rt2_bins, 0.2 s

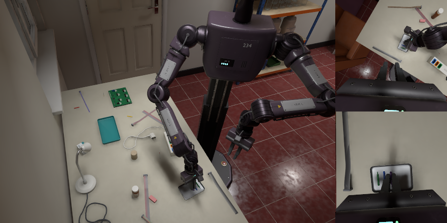R 471 -105 35, 21 16 -96, 62 -78 0, 5. L 424 47 301, 22 -14 -97, -54 -84 0, 20. Base. Camera 1090 -191 1178, -71 -8 -70, -14 99 4

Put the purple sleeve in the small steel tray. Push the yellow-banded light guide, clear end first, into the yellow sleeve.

0 128 128 122 128 128 128 255 128 128 128 128 128 128 209 128 128 128
